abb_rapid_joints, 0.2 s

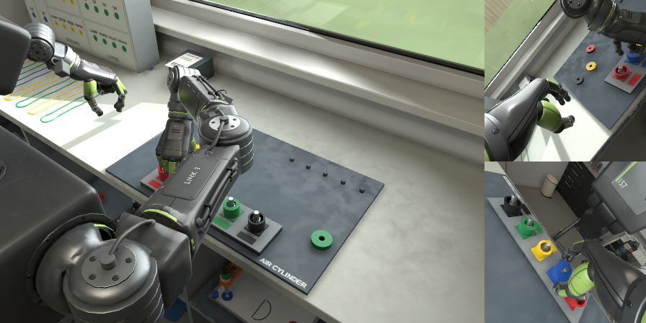R joints 86 -13 -94 49 113 -114 -138, 408 64 62, -1 -1 -100, -91 -42 1, 58, tips 15 10 124, 24 83 126, 7 84 125, -10 40 66, -22 39 60. L joints 78 86 -67 125 84 -65 21, 408 320 158, -1 0 -100, -94 34 1, 31, tips 15 -24 124, 24 -70 125, 6 -70 125, -10 -40 66, -21 -39 60. Torso joints 399. Base. Camera -62 -485 709, 59 48 -65, 61 -79 -2
T_ROB_R: MoveAbsJ [85.9,-13.0,-94.2,49.4,113.0,-114.4,-138.2], vmax, fine, tool0;
T_ROB_R: g_MoveTo 58.3;
T_ROB_R: Set_thumb [15.2,10.2,124.3];
T_ROB_R: Set_index [23.8,83.2,125.5];
T_ROB_R: Set_middle [6.7,83.8,125.4];
T_ROB_R: Set_ring [-10.1,40.1,66.1];
T_ROB_R: Set_little [-21.6,38.7,59.5];
T_ROB_L: MoveAbsJ [77.7,86.2,-66.7,125.2,83.5,-65.2,21.0], vmax, fine, tool0;
T_ROB_L: g_MoveTo 30.6;
T_ROB_L: Set_thumb [14.7,-24.2,124.4];
T_ROB_L: Set_index [24.1,-69.8,125.5];
T_ROB_L: Set_middle [6.4,-69.8,124.8];
T_ROB_L: Set_ring [-9.7,-40.3,65.9];
T_ROB_L: Set_little [-21.3,-38.6,59.8];
Set_torso [398.8];
Set_base [0.0,0.0,0.0];

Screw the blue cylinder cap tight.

T_ROB_R: MoveAbsJ [86.0,-13.0,-94.2,49.5,113.0,-114.3,-138.1], vmax, fine, tool0;
T_ROB_R: g_MoveTo 48.2;
T_ROB_R: Set_thumb [15.2,15.1,124.3];
T_ROB_R: Set_index [23.8,78.3,125.5];
T_ROB_R: Set_middle [6.7,79.0,125.4];
T_ROB_R: Set_ring [-10.2,40.3,65.4];
T_ROB_R: Set_little [-20.6,39.5,58.7];
T_ROB_L: Set_thumb [14.7,-23.8,124.3];
T_ROB_L: Set_middle [6.3,-69.7,124.7];
T_ROB_L: Set_little [-21.0,-39.1,59.4];
Set_base [0.1,-0.1,0.0];
